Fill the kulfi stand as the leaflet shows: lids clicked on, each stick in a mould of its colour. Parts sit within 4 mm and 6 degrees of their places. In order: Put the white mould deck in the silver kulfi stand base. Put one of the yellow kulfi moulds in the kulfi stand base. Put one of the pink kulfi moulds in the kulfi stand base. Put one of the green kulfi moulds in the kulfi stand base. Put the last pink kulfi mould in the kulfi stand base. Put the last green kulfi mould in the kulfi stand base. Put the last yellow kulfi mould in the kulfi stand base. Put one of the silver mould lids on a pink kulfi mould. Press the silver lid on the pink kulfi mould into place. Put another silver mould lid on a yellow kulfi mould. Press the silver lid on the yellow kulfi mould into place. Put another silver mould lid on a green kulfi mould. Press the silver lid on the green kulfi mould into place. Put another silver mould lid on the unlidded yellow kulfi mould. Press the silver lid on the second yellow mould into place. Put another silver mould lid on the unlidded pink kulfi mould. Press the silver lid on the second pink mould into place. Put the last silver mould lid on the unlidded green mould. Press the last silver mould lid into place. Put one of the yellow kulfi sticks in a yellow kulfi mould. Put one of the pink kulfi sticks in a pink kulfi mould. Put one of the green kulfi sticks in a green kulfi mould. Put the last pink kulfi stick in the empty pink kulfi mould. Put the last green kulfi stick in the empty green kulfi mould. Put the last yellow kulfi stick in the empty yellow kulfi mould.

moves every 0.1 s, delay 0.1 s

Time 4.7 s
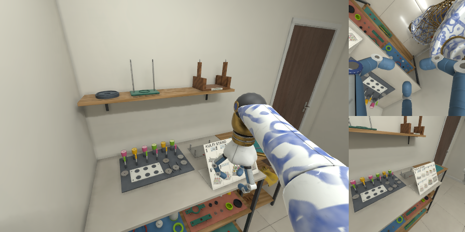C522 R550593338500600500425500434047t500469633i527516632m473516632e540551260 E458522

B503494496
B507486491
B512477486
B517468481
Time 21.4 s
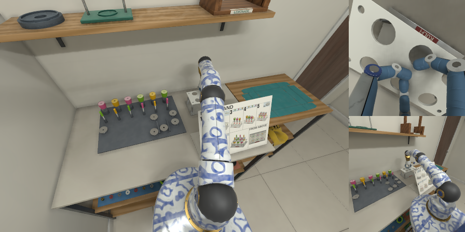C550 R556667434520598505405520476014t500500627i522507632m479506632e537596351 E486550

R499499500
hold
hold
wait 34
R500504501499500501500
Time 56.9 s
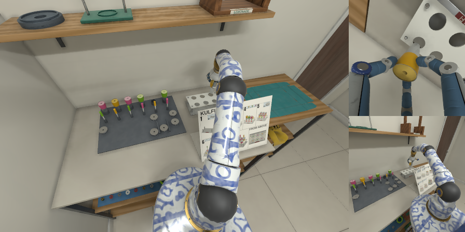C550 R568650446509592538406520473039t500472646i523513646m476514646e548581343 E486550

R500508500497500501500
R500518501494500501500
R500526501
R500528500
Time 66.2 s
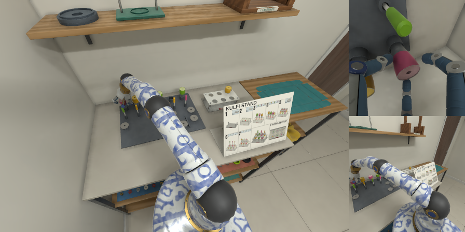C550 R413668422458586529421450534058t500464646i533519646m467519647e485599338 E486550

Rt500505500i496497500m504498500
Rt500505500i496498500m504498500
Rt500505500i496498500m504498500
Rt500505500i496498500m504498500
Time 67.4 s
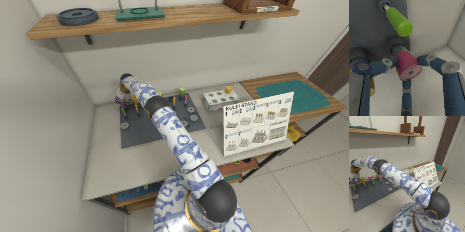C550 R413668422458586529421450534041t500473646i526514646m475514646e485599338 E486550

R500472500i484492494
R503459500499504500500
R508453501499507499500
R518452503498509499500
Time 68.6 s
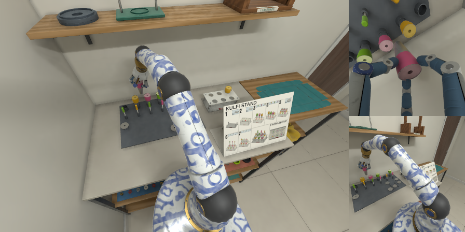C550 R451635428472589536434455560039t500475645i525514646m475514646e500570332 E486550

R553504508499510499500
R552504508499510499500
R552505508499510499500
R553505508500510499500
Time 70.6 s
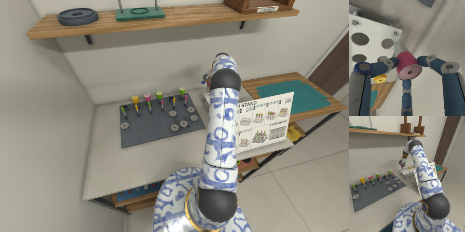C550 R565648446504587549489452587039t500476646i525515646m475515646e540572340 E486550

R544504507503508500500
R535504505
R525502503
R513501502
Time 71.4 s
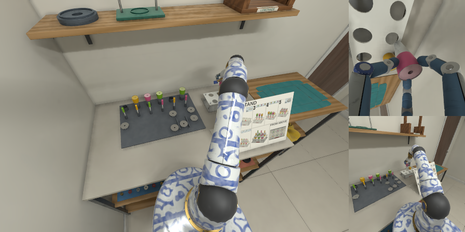C550 R585650449509586551497449586039t500476645i525515646m475515646e550582343 E486550

R500499500
hold
hold
R500505500494500502500
R499511501488500504500
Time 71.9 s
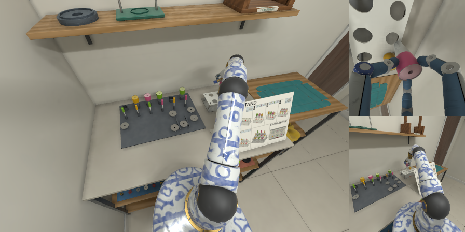C550 R585650449508586550498450587039t500476645i525515646m475515646e550582343 E486550

R500518500489500504500
R500525498
R500526498i481495493
R499524500
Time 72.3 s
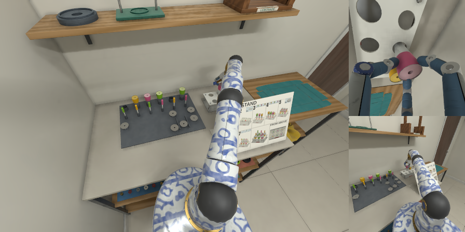C550 R584659449505592539500461592039t500476645i525515646m475515646e554598348 E486550

R500520501
R500514500
R500509499500496500500
R501504500500488500500
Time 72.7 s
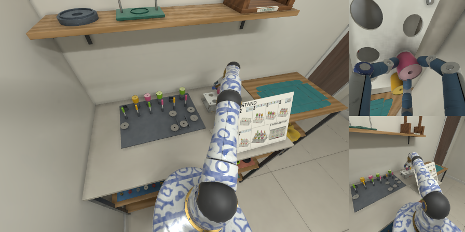C550 R584667449504592539499461592039t500476645i525515646m475515646e553600348 E486550

R502501501500483500500
R501501500500482500500
R500501499500485500500
Rt500507498
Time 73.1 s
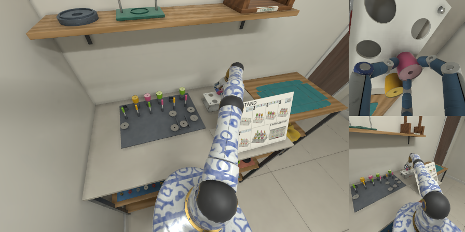C550 R585668449496592539478461589039t500476645i525515646m475515646e558607348 E486550

hold
hold
R500500499t500505498i486495495m514495495
Rt500501500i495498499m505498499
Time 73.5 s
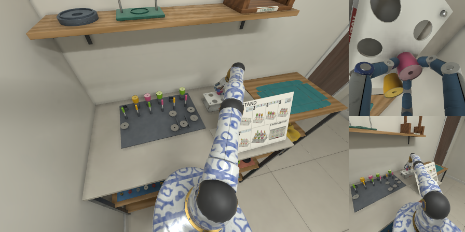C550 R585668449494592539474461589039t500476646i524516646m474515646e559611348 E486550

R499499499t500499500i501500500m499500500
R500499500t500498500i501501500m499500500
R500499500t500498500i501501500m499501500
Rt500498500i502501500m499501500
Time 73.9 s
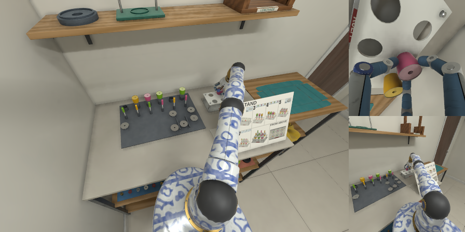C550 R585668449494592539474461589043t500474646i526517646m472516646e559610348 E486550

Rt500493500i505503500m496503500
Rt500491500i506502500m495503500
Ri504501500m497502500
Ri501499500m499500500
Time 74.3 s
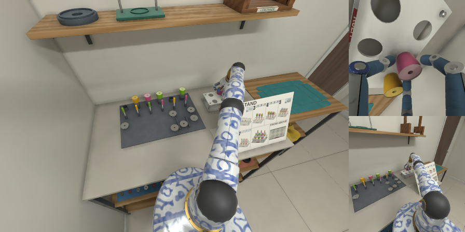C550 R585668448494592539475461589055t500467646i531519646m468519647e559610348 E486550

R500492500t500494501i503501500m497501500e502504500
R499479499t500492501i505503500m495503500e500492500
R493471497500498500500i505503500e494468498
R477472493499495501500m497502500
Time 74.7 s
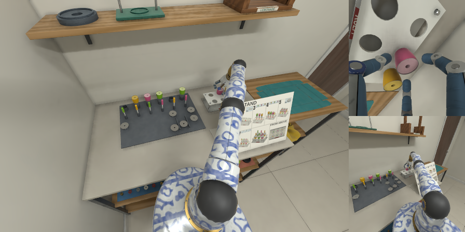C550 R584662448494592539474461588065t500459647i534520646m465520647e559609348 E486550

R463480488499494501500
R453490483499493501500
R448496483499492501500
R446499486499491501500
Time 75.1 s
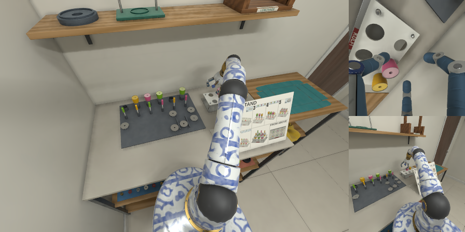C550 R567655443489592537466461586069t500457647i536521646m463521647e551585344 E486550

R446500492498491501500
R445500498498492501500
R446500506499492501500
R447499513500492502500
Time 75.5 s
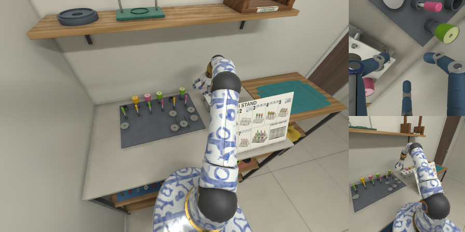C550 R544655441484592534456462581069t500457647i536521646m463521647e542576342 E486550

R450499516500492502500
R453500517500492502500
R460500515500494501500
R471500512
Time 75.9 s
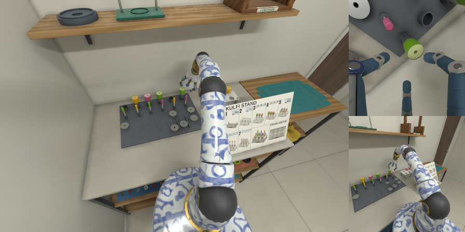C550 R522655448478592532448461576069t500457647i536521646m463521647e534584347 E486550

R482499508
R492499503
hold
hold
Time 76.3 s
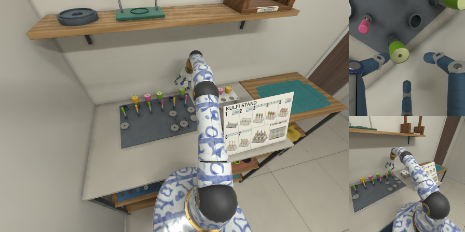C550 R515655450477592532447461575069t500457647i536521646m463521647e529591349 E486550

R501500500
hold
hold
R501500501
hold
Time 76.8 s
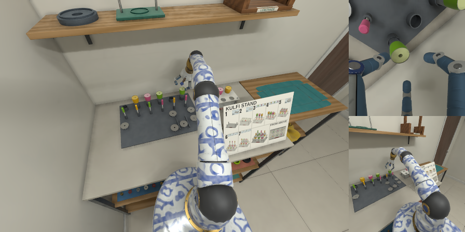C550 R516655450477592532447461575069t500457647i536521646m463521647e529591349 E486550

hold
hold
R500514500t500503500i498499500m502499500
R499528501t500506500i496497500m504497500
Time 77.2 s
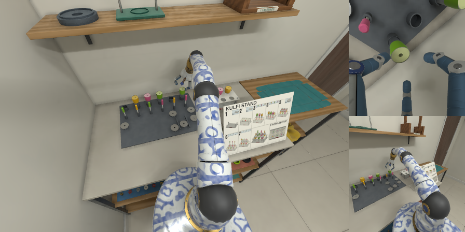C550 R516655450477592532447461575069t500457647i536521646m463521647e530591349 E486550

R499530501
R499524500t500506500i496497500m504497500
R500515499t500506500i496498500m504498500
R500507500t500506500i496498500m505498500
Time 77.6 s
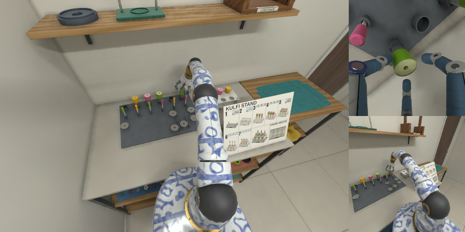C550 R515666451477592532447461575059t500463647i533519646m467519647e530595351 E486550

Rt500506500i496498500m505498500
Rt500506500i496498500m504498500
Rt500506499i496498500m504497500
Rt500501499i496498500m504497500
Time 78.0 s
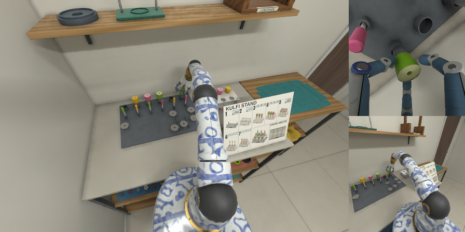C550 R515668451477592532447461575047t500471647i528516646m472516647e530596351 E486550

Ri496498500m500499500
Rt500504499i497498499m504498499
Rt500511497i491495496m510495496
Rt500515495i486492494m517491493
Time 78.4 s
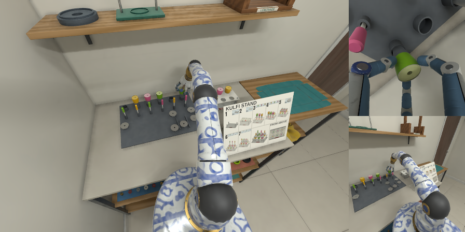C550 R515668451477592532447461575043t500471646i526515647m473515647e530596351 E486550

Rt500515495i485491494m517490493
R499499500t500514495i485491494m516490493
hold
hold
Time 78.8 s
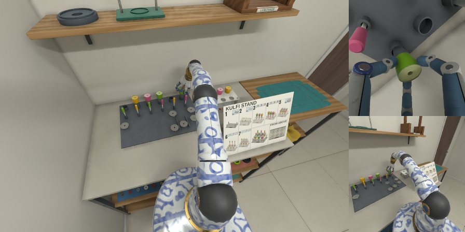C550 R515668451477592532447461575040t500474646i525515646m475515646e529596351 E486550

R500486500
R502473500500501500500
R515468499500507500500
R530471497499514500500
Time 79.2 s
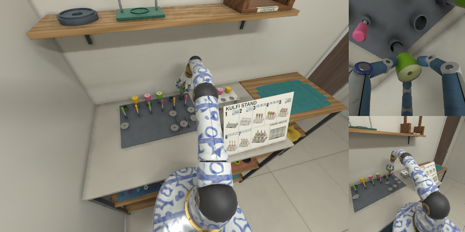C550 R516661451478592532448461576040t500474646i525514646m475515646e530593350 E486550

R542476496499517500500
R548482495499518499500
R550485496500519499500
R550486496500519500500
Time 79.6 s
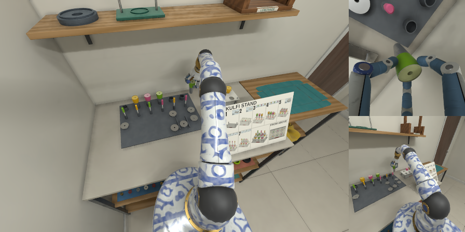C550 R535651449487593536470462587040t500474646i525514646m475515646e534584347 E486550

R549487496500518500500
R551488495501518500500
R548492496501514500500
R543498496501510499500i486490494m515490494
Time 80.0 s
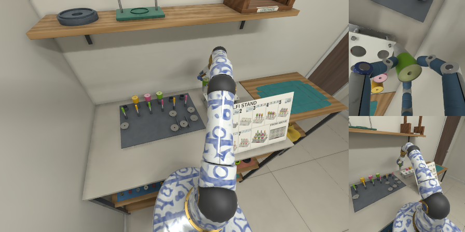C550 R557646447497592539494461592040t500474646i525514646m475515646e540580344 E486550

R530508498
R516513499500502500500
R506510499
hold
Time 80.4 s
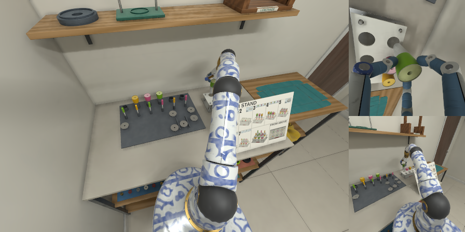C550 R568650446499592539500461592040t500474646i525514646m475515646e545582344 E486550

hold
hold
R500508499499500500500m514489494
R500518497497500501500
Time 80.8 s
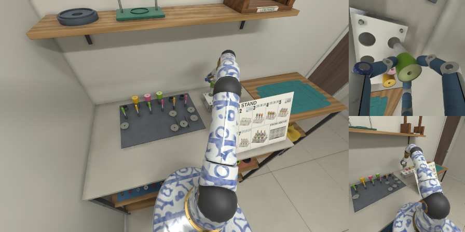C550 R568650446500592539500461592040t500474646i525514646m475515646e545582344 E486550

R500525498
R500528499
R500526499
R500523499
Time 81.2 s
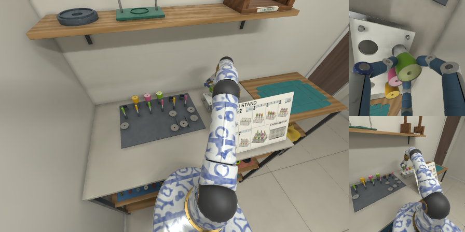C550 R568661445499593536501464593040t500473647i525514646m475514646e546587346 E486550

R500516500
R500511500500499500500
R501507500500492500500
R502503500500485500500
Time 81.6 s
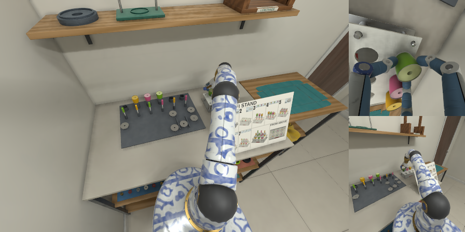C550 R568668446498593536499464593040t500473647i525514646m475514646e547590347 E486550

R502500500500482501500
R501501500500481501500
R501501501500481500500
R501501501500483500500
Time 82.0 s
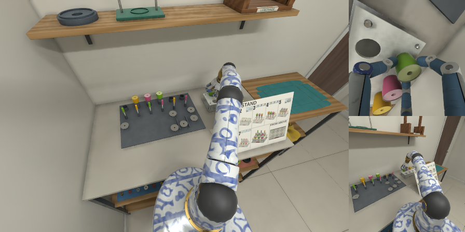C550 R569668446488593534474464589040t500474646i524515646m474512646e552594348 E486550

R500501501500489500500
Ri487488493m516495494
hold
Rm517496494
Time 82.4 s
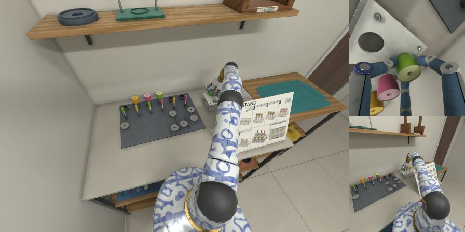C550 R569669446484593532463464585038t500475646i525512646m474511646e555600348 E486550

Rt500509497i490493496m513496496
R499500501t500503499i496498499m504499499
Rt500499500i500501500m499500500
R499499501t500499500i501501500
Rt500498500i501501500m499501500
Rt500498500i502501500m498501500
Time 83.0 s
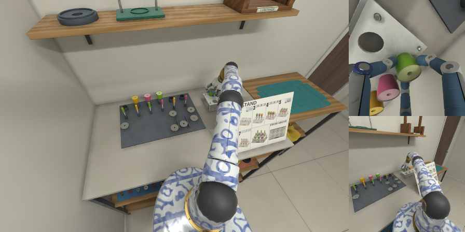C550 R569668446484593532463464585042t500473646i526513646m472511646e555600348 E486550

Rt500493500i505503500m495504500
Rt500492500i505504500m496505500
Ri503503500m498504500
R500497500m500503500
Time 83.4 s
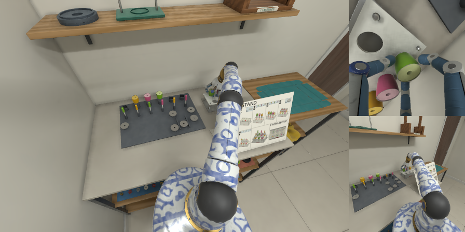C550 R569668446484593532463464585052t500467647i530516646m469514646e555600348 E486550

R500486500t500494500i505504500m496505500
R498473500t500494500i506504500m495505500
R488466498500499500500
R474467496500498500500
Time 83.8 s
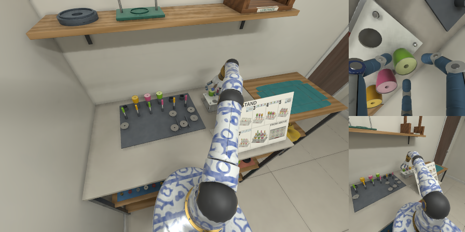C550 R569662446484593533463464585063t500460647i534519646m466520646e554598348 E486550

R460477495500497500500t500499500
R450488494500497500500e472467493
R447496494500497500500e470472493
R446498494501497500500
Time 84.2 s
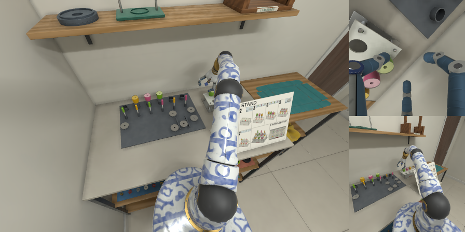C550 R553652444483593532459463584068t500458646i537521646m464521646e546584345 E486550

R446499494
R445499494500498501500
R445499494500497501500
R446499494500497500500
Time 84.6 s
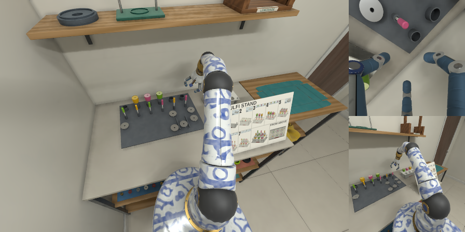C550 R529652442481593533457462582068t500458646i537521646m464521646e534575342 E486550

R446499493500497500500
R445498494501497500500
R446499494501497500500
R447499494500497500500
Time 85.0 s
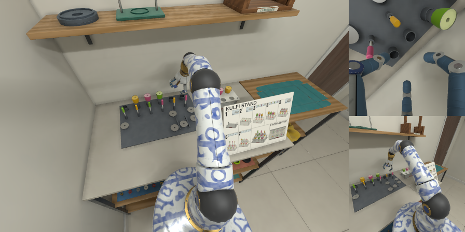C550 R505652439480592533453462580068t500458646i537521646m464521646e523573340 E486550

R446499494500497500500
R446499495501497500500
R446499494501497501500
R446499494500497501500
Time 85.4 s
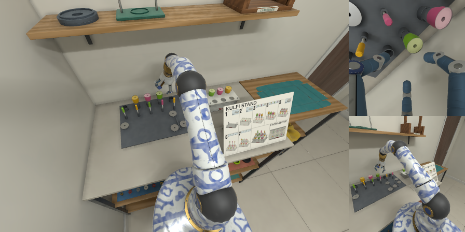C550 R482651437479592532450461577068t500458646i537521646m464521646e512574339 E486550

R449501495500498500500
R454503496501498500500
R467507496
R480510498
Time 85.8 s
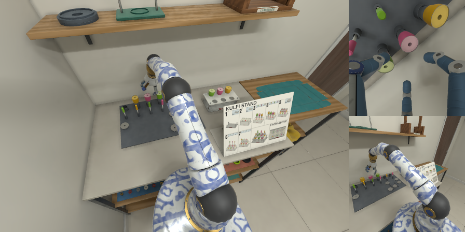C550 R460652434478592532447461575068t500458646i537521646m464521646e501580339 E486550

R491507499
R497503500
hold
hold
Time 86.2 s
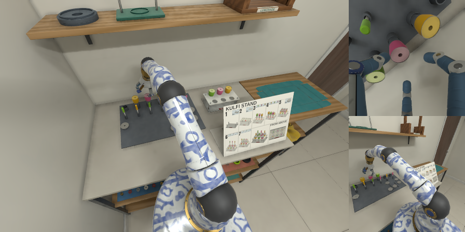C550 R454655434478592532447461575068t500458646i537521646m464521646e498583339 E486550

R500513500t500505500i496498500m504498500
R500526500
R500529500t500505500m504498500
R501524500t500505500i496498500m504498500
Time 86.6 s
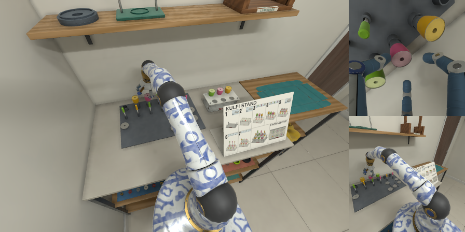C550 R454660434477592532447461575063t500461647i534520646m466520646e498585340 E486550

R501515500t500505500i496498500m504498500
R500507500t500505500m504498500
Rt500505500i496498500m503498500
R500500499t500505500i496498500m503498500
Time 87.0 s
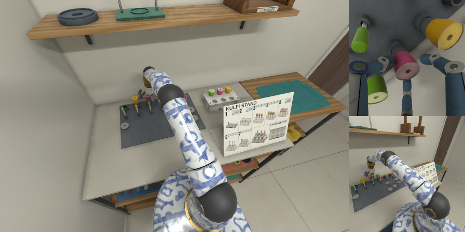C550 R454668434477592532447461575053t500467647i530518646m470518646e497588341 E486550

Rt500505500m503498500
Rt500505500i497498500m503498500
Rt500499500i497498500m503498500
Rt500501499i500500501m499500500
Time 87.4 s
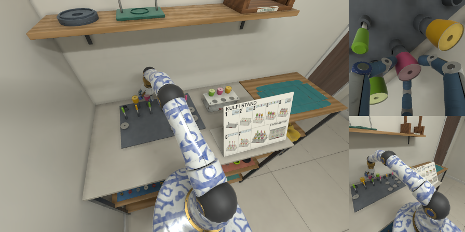C550 R454668434477592532447461575044t500472647i527516646m473516646e497588341 E486550

R500497500t500506498i494497498m506496498
R500486500t500512496i488493496m511493496
R501472500t500515495i484490493m516491494
R504459500500502500500
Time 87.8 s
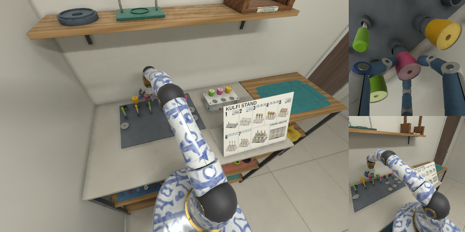C550 R454666434477592532447461575042t500473646i526515646m474515646e498587340 E486550

R509452501499504500500t500513495m515492494
R520452501499505500500
R531457501500506500500
R541466501500506500500
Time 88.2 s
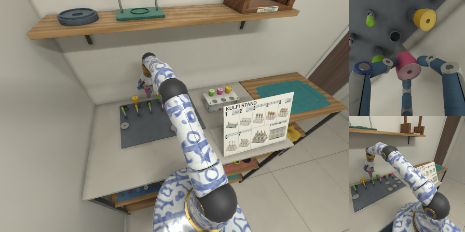C550 R459647434479592533451461578040t500474646i525515646m475514646e500579338 E486550

R547475501499505499500
R551484501499505499500
R554490501499505500500e520484494
R555494501499505500500
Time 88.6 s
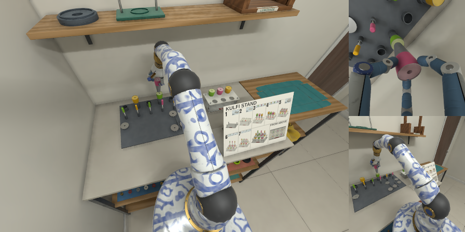C550 R478635434482592534457461582040t500474646i525515646m475514646e509569335 E486550

R554498502500506500500
R554501502500506499500
R555502501500505499500
R555504501500505500500
